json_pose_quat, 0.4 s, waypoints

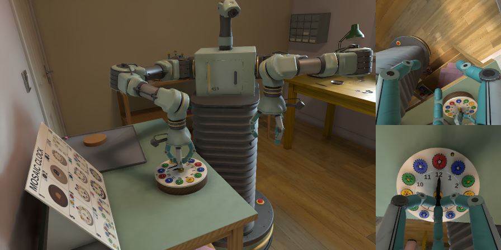R 510 -123 864, 0 0 -100, -98 -21 0, 10, tips 0 -14 132, 11 7 132, -11 6 132. L 410 189 947, 0 0 -100, 90 44 0, 80, tips 0 48 147, 42 -24 147, -41 -24 146. Base. Camera 1308 113 1368, -89 -22 -39, -21 97 -6
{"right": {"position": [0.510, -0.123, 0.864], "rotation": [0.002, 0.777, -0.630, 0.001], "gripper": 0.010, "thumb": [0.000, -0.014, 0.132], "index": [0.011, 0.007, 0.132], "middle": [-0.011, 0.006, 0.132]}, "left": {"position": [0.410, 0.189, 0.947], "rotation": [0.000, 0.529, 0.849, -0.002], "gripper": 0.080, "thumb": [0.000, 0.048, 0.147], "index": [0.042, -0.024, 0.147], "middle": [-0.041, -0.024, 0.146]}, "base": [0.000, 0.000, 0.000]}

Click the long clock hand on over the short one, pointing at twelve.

{"right": {"position": [0.509, -0.123, 0.860], "gripper": 0.006, "thumb": [0.000, -0.014, 0.131], "index": [0.010, 0.006, 0.131], "middle": [-0.010, 0.005, 0.131]}, "left": {"thumb": [0.000, 0.048, 0.146], "index": [0.041, -0.024, 0.147], "middle": [-0.041, -0.023, 0.146]}}
